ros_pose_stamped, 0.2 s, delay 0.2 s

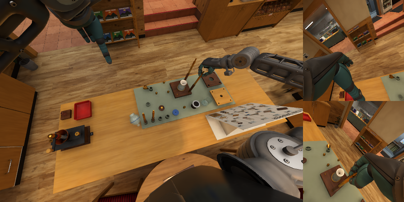R 392 -514 271, -1 0 -100, 98 18 -1, 3, tips 15 37 123, 25 56 126, 6 54 125, -10 43 55. L 531 -39 564, 0 0 -100, -100 0 0, 96, tips 15 12 123, 21 -106 124, 4 -106 125, -13 -107 122. Head -31 67. Camera 210 -30 793, 33 -20 -92, -52 -86 0
right_pose: {position: {x: 0.3918, y: -0.5138, z: 0.2709}, orientation: {x: -0.641, y: -0.767, z: 0.002, w: 0.004}}
right_gripper: {position: 0.0025}
right_thumb: {thumb_x: 0.0147, thumb_y: 0.0370, thumb_z: 0.1234}
right_index: {index_x: 0.0246, index_y: 0.0555, index_z: 0.1255}
right_middle: {middle_x: 0.0055, middle_y: 0.0536, middle_z: 0.1246}
right_ring: {ring_x: -0.0100, ring_y: 0.0426, ring_z: 0.0554}
left_pose: {position: {x: 0.5313, y: -0.0388, z: 0.5640}, orientation: {x: 0.707, y: -0.707, z: 0.000, w: 0.000}}
left_gripper: {position: 0.0960}
left_thumb: {thumb_x: 0.0151, thumb_y: 0.0120, thumb_z: 0.1231}
left_index: {index_x: 0.0211, index_y: -0.1057, index_z: 0.1242}
left_middle: {middle_x: 0.0040, middle_y: -0.1062, middle_z: 0.1253}
left_ring: {ring_x: -0.0125, ring_y: -0.1069, ring_z: 0.1216}
head: {pan: -0.541, tilt: 1.171}

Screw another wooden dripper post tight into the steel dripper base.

right_pose: {position: {x: 0.3911, y: -0.5123, z: 0.2710}, orientation: {x: -0.826, y: -0.563, z: 0.004, w: 0.003}}
right_gripper: {position: 0.0000}
right_thumb: {thumb_x: 0.0172, thumb_y: 0.0505, thumb_z: 0.1185}
right_index: {index_x: 0.0216, index_y: 0.0456, index_z: 0.1215}
right_middle: {middle_x: 0.0054, middle_y: 0.0485, middle_z: 0.1222}
right_ring: {ring_x: -0.0099, ring_y: 0.0419, ring_z: 0.0558}
left_pose: {position: {x: 0.5312, y: -0.0388, z: 0.5637}, orientation: {x: 0.707, y: -0.707, z: 0.000, w: 0.000}}
